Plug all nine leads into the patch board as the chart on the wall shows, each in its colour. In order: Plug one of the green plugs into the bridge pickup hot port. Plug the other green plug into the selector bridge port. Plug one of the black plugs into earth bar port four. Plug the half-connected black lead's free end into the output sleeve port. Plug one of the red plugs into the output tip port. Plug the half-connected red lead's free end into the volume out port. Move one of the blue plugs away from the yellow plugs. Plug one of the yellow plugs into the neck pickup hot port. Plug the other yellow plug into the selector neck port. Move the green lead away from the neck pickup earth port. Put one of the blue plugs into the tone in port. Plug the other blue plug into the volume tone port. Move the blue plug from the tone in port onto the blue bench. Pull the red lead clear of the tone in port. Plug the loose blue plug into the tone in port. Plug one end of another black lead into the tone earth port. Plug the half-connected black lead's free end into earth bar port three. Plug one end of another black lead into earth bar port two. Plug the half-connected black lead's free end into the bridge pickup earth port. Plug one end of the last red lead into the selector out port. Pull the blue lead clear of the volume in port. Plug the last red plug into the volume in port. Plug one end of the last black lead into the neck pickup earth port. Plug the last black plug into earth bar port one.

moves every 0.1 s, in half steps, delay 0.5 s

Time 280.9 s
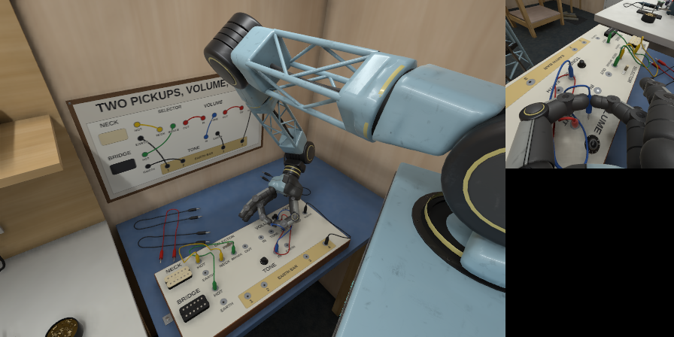C536 R518663396463554424409495541001t500487658i530595676m500511660r470595676e493534400

R494494480480498509500
R494494480480500509500
R496496481481500507500
R497498489488500504500
R498498496
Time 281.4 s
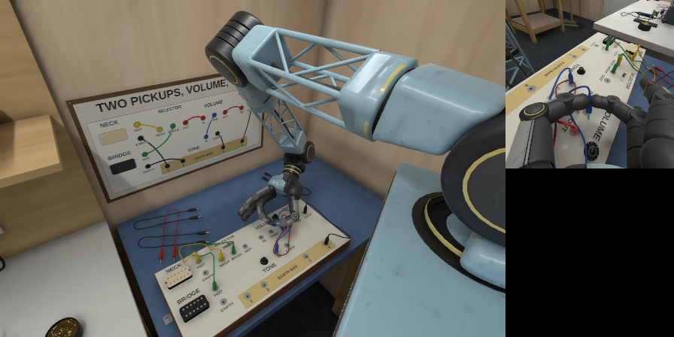C536 R517660393461546420409495541001t500487658i530595676m500511660r470595676e495535401

R499500497499500502500
hold
hold
R504512509
R507522516
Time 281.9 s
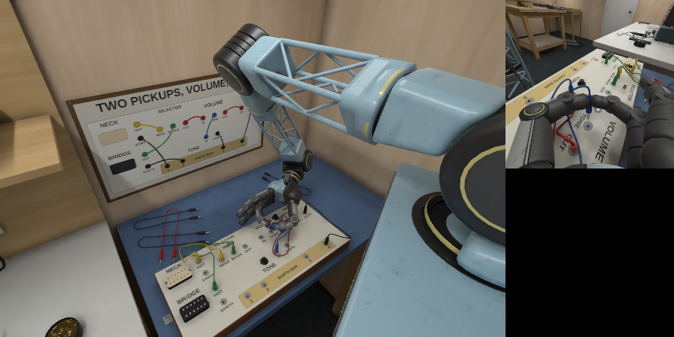C536 R516659389460534415409495541001t500487658i530595676m500511660r470595676e497539403

R505524510
R500516500
R497510498
R498506499
R500504500
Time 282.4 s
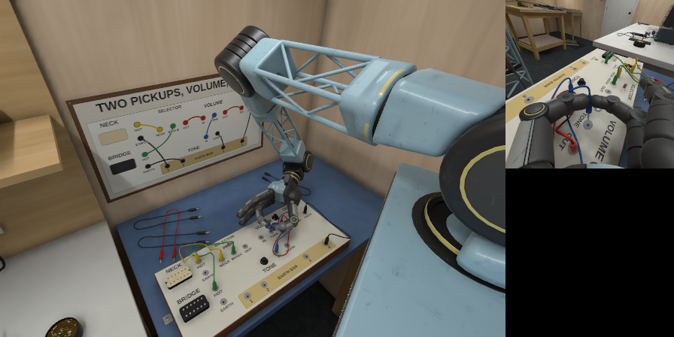C536 R517661391460534415409495541001t500487658i530595676m500511660r470595676e499542404

hold
hold
R502502504
R505500510
R505500515505500496500
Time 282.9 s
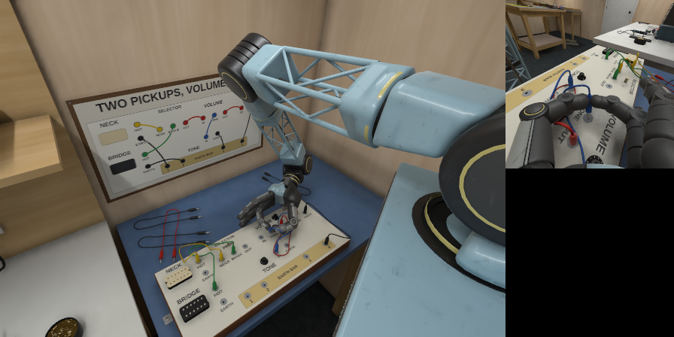C536 R517663391459534415409494541001t500487658i530595676m500511660r470597675e499544405

R506500518510500495500
R505500515520500491500
R506502518524502489500t500519487i500500501m500470478
R505504515524502489500
R502506508520500491500
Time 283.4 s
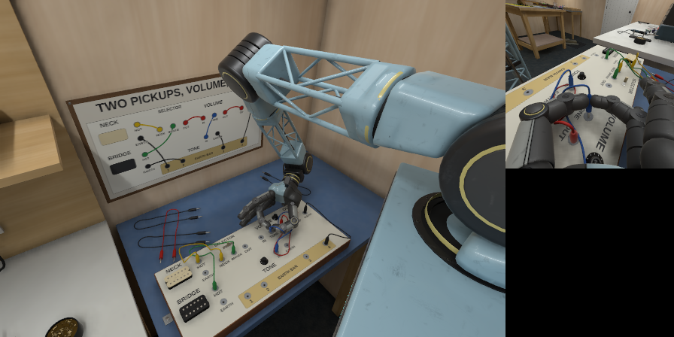C536 R517663393460535416409495541001t500487658i530595676m500510661r470595676e499543405

R503508507513500494500
hold
R504506509
Rt500521485m500469476
hold
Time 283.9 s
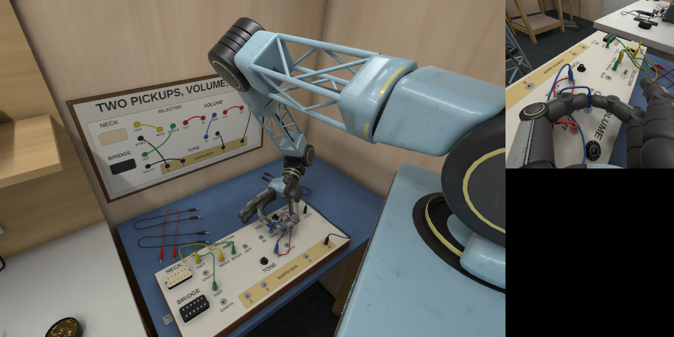C536 R518663394462552423409495541002t500486659i530595676m500511662r470595676e494535400

hold
hold
hold
R501506510
R502510513
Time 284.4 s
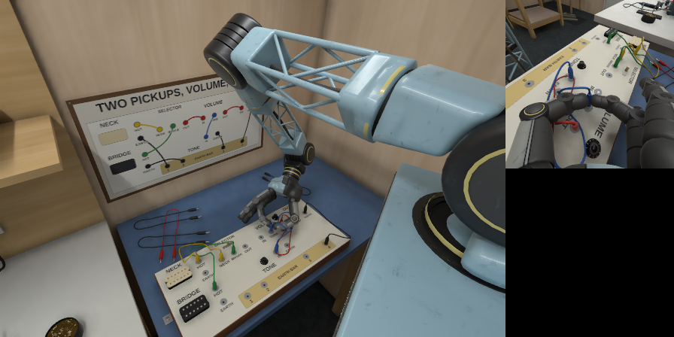C536 R518664395463554424409495541001t500486659i530595677m500511662r470595676e493534400

R500516512502500501500
R498522511503500502500
R499522509
R499522506
R500518504
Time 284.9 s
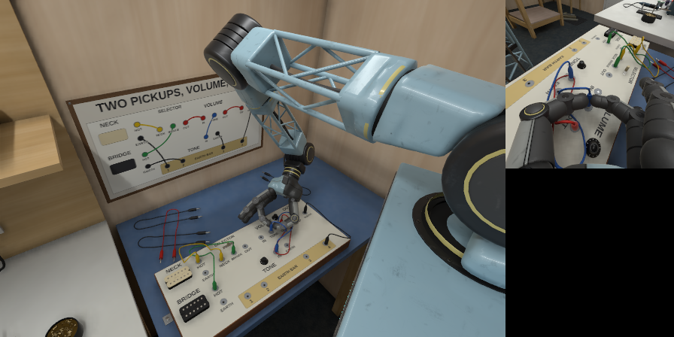C536 R518664395463554424409495541002t500486659i530595677m500511662r470595676e493535400

hold
hold
R500512504
R500514504
hold
